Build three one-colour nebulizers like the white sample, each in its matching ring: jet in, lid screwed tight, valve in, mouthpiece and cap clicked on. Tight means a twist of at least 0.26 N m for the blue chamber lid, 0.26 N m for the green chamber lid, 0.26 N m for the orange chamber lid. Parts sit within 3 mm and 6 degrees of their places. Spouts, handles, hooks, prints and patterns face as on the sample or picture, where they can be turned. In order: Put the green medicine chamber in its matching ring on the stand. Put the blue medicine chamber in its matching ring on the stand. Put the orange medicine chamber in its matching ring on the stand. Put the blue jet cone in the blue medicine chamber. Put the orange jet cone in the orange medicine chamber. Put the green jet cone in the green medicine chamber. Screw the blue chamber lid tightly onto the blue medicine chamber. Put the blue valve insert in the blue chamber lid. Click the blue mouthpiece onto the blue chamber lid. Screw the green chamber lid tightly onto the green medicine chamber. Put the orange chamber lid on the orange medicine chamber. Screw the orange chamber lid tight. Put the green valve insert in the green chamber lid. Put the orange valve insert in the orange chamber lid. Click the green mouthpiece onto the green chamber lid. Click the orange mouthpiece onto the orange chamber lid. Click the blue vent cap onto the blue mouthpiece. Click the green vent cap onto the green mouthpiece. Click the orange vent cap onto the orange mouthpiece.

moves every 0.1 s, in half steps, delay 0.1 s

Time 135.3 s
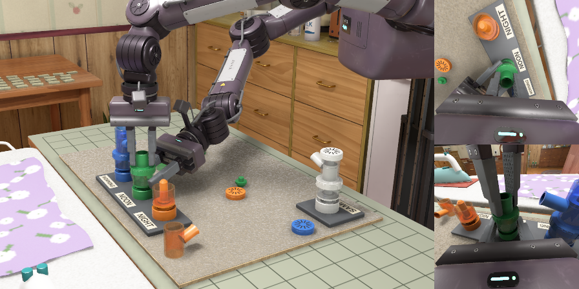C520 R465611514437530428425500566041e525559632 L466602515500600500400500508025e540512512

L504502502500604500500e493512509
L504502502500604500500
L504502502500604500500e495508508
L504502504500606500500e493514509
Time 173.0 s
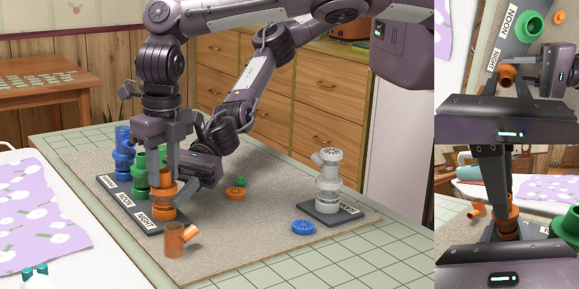C520 R477612492451529418414501552041e539561614 L478602493500600500560500580035e551516490

L506498502500398500500
L504498502498398500500e493510514
L504500502498396500500e495502512
L506498504500396500500
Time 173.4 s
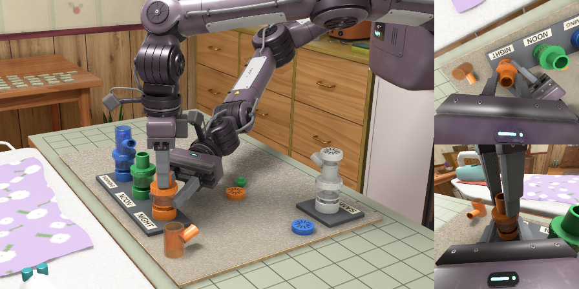C520 R477612492451529418414501552041e539561614 L478602493500600500485500599035e551518489

L506498502500396500500e495506510
L504498500500396500500e495500512
L504498502500396500500
L506498504500396500500e495510508
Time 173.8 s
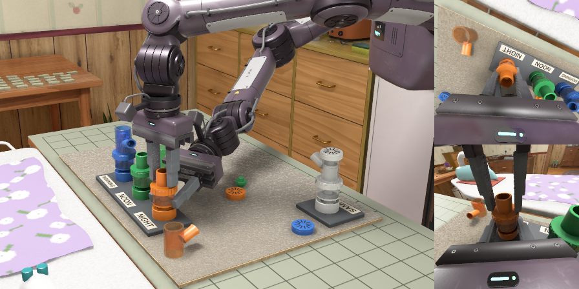C520 R477612492451529418414501552041e539561614 L478602493500600500419500559035e551517489

L506500502500396500500e495506510
L504498502500398500500e495502512
L506498502500398500500
L506498502500396500500e495506510
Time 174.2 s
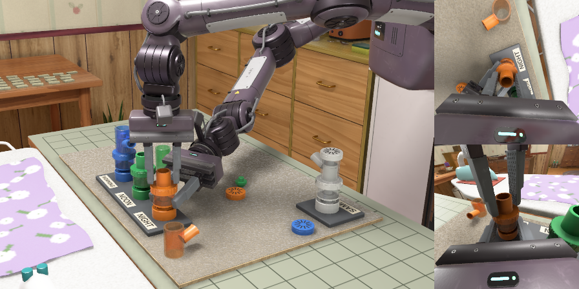C520 R477612492451529418414501552041e539561614 L478602493500600501401500485035e551517489

L506498500500396500500e495502512
L504498502500396500500e493504518
L504498502500396500500
L506498502500396500500e493508516
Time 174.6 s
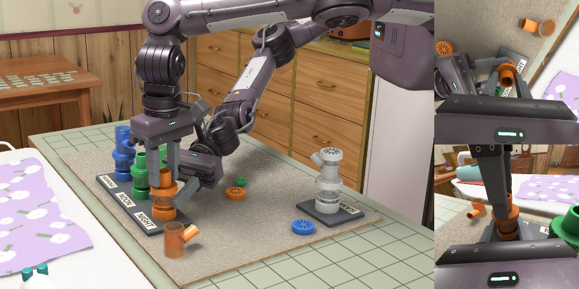C520 R477612492451529418414501552041e539561614 L478602493500600500441500419035e552517489

L506500502500396500500e495502512
L506498504500398500500e495504512
L506498502500400500500e495504512
L504498502500420500500
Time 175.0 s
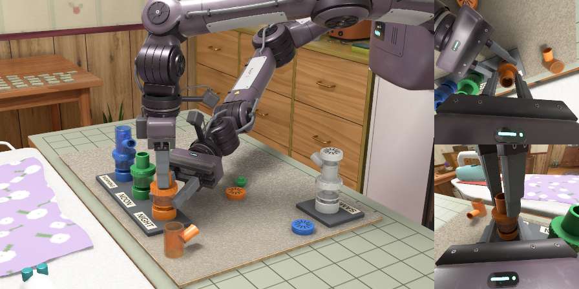C520 R477612492451529418414501552041e539561614 L478602493500600500515500401035e552517489

L504498502500446500500
L506498502500472500500
hold
hold
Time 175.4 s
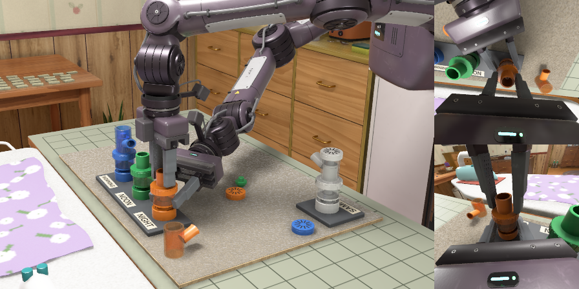C520 R477612492451529418414501552041e539561614 L478602493500600500556500417035e551518489

L504498502500500500486
hold
L506500502
hold
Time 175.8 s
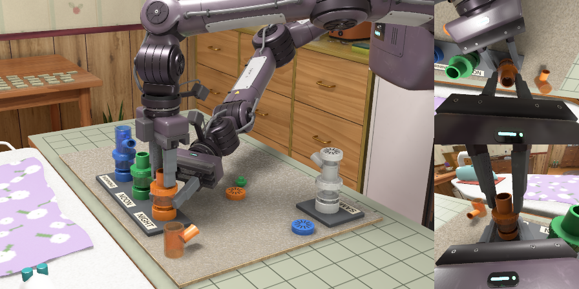C520 R477612492451529418414501552041e539561614 L478602493500600500557500418035e551518489

hold
hold
L504498502500504500500
L504500502500516500500
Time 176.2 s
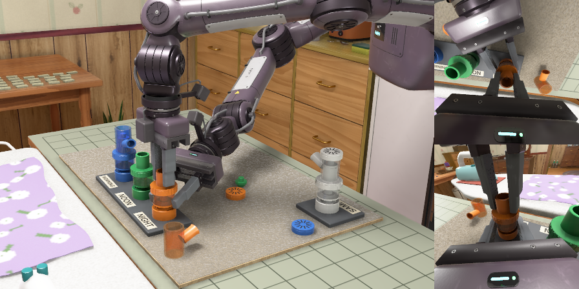C520 R477612492451529418414501552041e539561614 L478602493500600500557500418026e551518489

L506504502500534500493
L506504502500562500504
L504504502500588500500e497488512
L504504502500600500500
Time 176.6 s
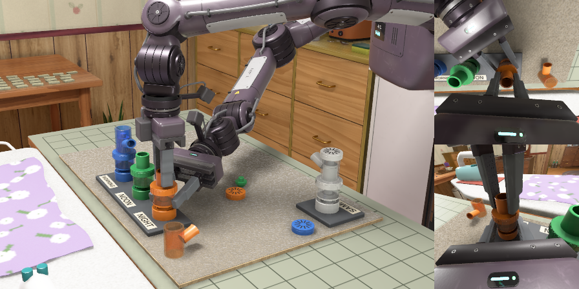C520 R477612492450529418414500552041e539561614 L478602493500600500533500406025e551517489

L504504504500602500500
L504504504500604500500
L504504504500604500500e497498510
L504502504500602500500e498504506
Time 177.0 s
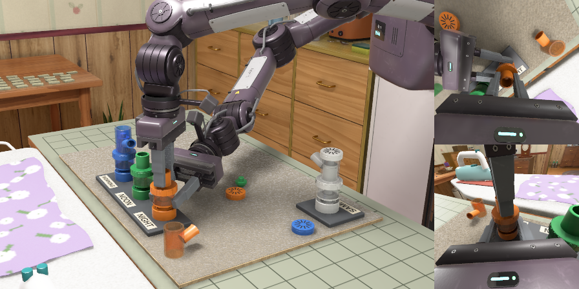C520 R477612492450529418415501552041e540561614 L478602493500600500459500409025e552513490

L504502504500602500500e496510506
L506502504500604500500e496512506
L506502504500604500500
L504502504500602500500e495506510
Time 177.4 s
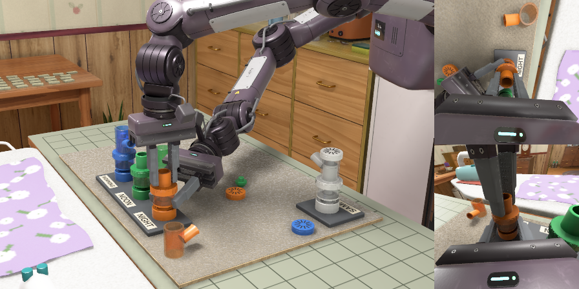C520 R477612492451529418414500552041e540561614 L478602493500600500407500464025e552513490

L504502504500602500500e496512506
L504502502500602500500
L504502502500602500500e495510508
L504502502500602500500
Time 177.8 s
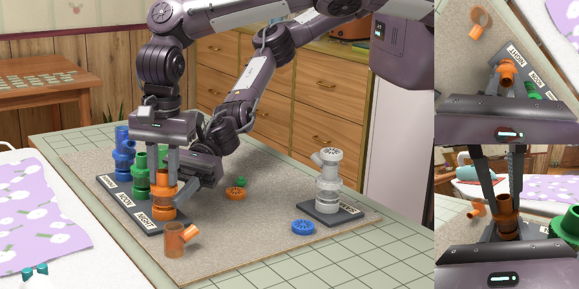C520 R477612492451529418414500552041e539561614 L478602493500600500408500539025e552512490

L504502502500602500500e495508508
L506502502500602500500e496510506
L506500502500602500500e496510506
L506500502500602500500e493510512
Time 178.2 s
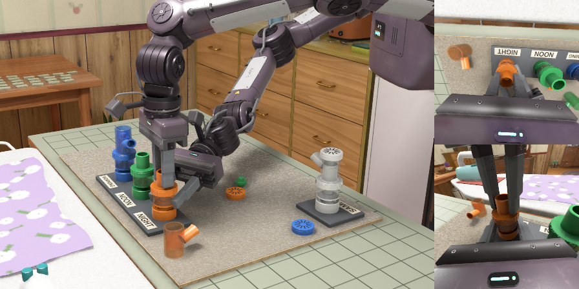C520 R477612492450529418415500552041e539561614 L478603493500600500461500592025e552512490

L504500502500604500500e493510512
L504500502500604500500e493510512
L504500502500606500500e493508514
L504500504500606500500e495506510
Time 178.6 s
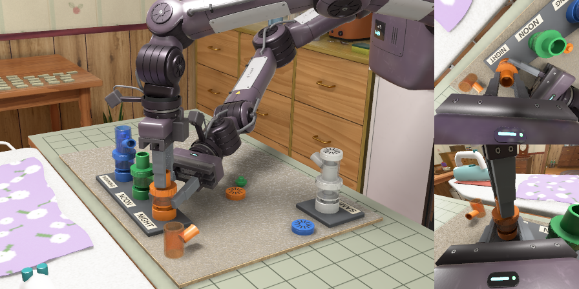C520 R477612492449529419416500554041e540561613 L478603493500600500535500594027e552513490

L504500504500602500500e495506510
L506500504500584500500
L506500504500560500500e495506510
L504500504500532500500
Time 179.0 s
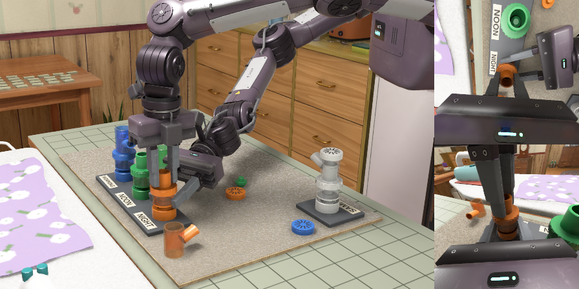C520 R477612492450529419415500553041e540561614 L478603493500600500587500549026e552512490

hold
hold
R504498500500494500517 L506500504500504500513
hold
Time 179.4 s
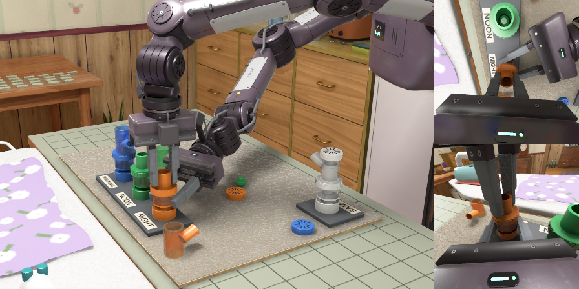C520 R477611492449529419415501553041e540562614 L478603493500600500593500538025e552512490

hold
hold
L504498502
hold
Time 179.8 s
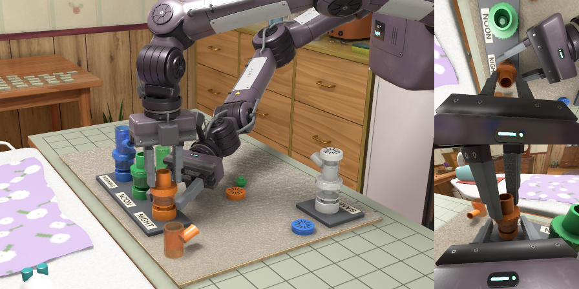C520 R477612492451529418414501552058e540562614 L478603493500600500593500537038e552512490

hold
R505496508 L504490502
R509494515 L504480500
R514490523 L504462502
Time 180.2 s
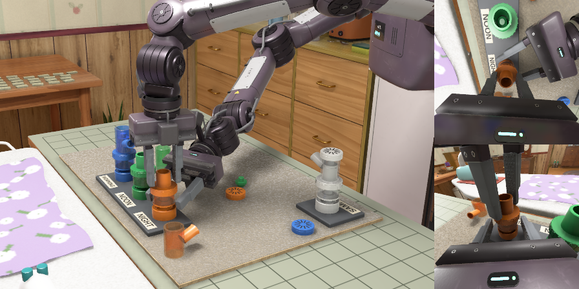C520 R477612492451529418414501551058e539561614 L478602493500600500593500536038e552512490

R518486533 L506446502500500500490
R519474541 L506428504
R517462547502500500500 L510420507500496500500
R508450557504500498500 L523438520502486500500
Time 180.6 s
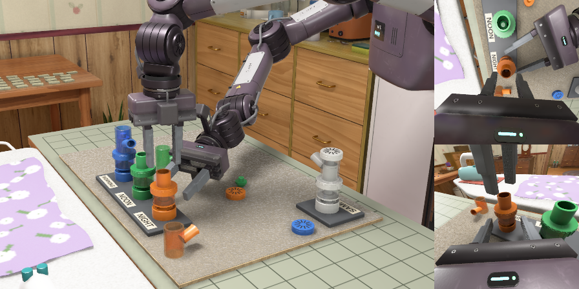C520 R481609499451529418414500551058e537560624 L478591493500600500593500536038e553506491

R497444566506500496500 L538470535504476500500
R488448577508500495500 L552510552506464502500
R483458591511500493500 L561538565506454504500
R481470601511500493500e502452576 L567550571508450505500
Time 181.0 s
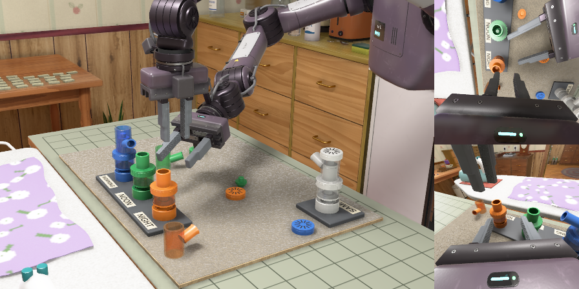C520 R480598513451534420414500552058e534552639 L485584500499600502585500552028e559501483

R478478607511500493500 L567550573508450507500
R478484611513500493500 L567550573506448506500
R478484611513500493500 L567552573506448506500
R478484609513500493500 L567552571505448508500
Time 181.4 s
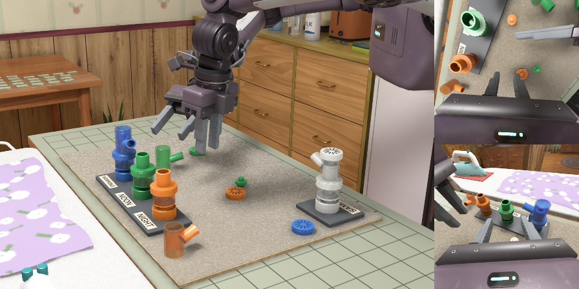C520 R475592536453544423415500552058e537542657 L499596516492600505560500580028e564508471

R478484609513498491500 L565552567505450508500
R478484609513498491500 L556548556504458506500
R478484609513500493500 L541540541502468504500
R478484609513500493500 L524528524502482502500
